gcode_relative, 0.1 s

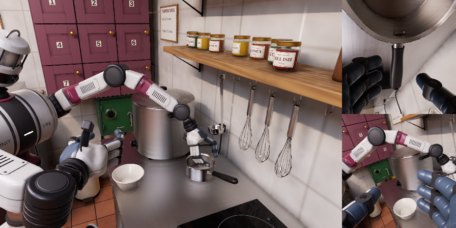R 595 -83 397, -31 95 -7, 94 29 -16, 50, tips 0 -34 145, 23 33 147, 0 33 146, -23 33 147. L 783 345 132, 57 -6 -82, 47 84 27, 47, tips 0 33 145, 23 -32 147, 0 -32 147, -23 -32 146. Camera 955 -495 675, -36 86 -37, 92 39 0

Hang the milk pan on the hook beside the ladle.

T1 G91 G1 X0.0 Y0.0 Z0.0 A0.0 B0.0 C0.0 S50.0
T2 G91 G1 X3.8 Y-0.4 Z-6.4 A0.0 B0.0 C0.0 S40.1
